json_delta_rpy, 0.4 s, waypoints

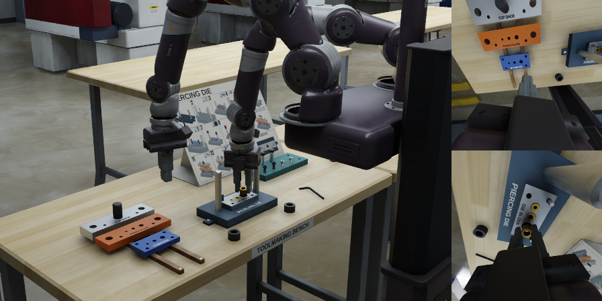R 397 32 65, 6 -12 -99, 87 49 -1, 21. L 393 318 184, 0 0 -100, -32 -95 0, 0. Base. Camera -681 1221 736, 66 -68 -33, -72 -69 0

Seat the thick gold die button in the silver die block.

{"right": {"position": {"x": 0.0, "y": 0.1, "z": -3.4}, "rotation": {"roll": -0.4, "pitch": -0.3, "yaw": 0.5}, "grip": 0.00}, "base": {"forward": 0.0, "left": 0.1, "turn_left": 0.0}}
